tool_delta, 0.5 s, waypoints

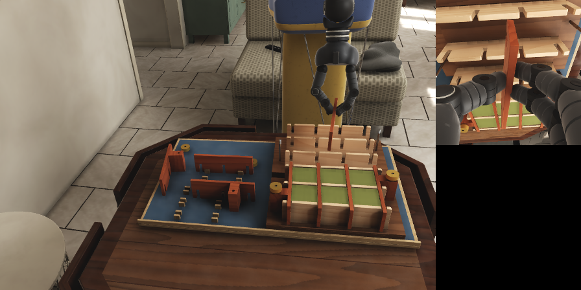R 278 556 952, -4 95 -32, 96 -6 -29, 2, tips 0 -12 176, 15 12 177, -15 12 178. Camera 1493, -5 57 82, 100 8 0

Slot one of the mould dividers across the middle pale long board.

R525528513495498487498t500522488i500483492m500483492
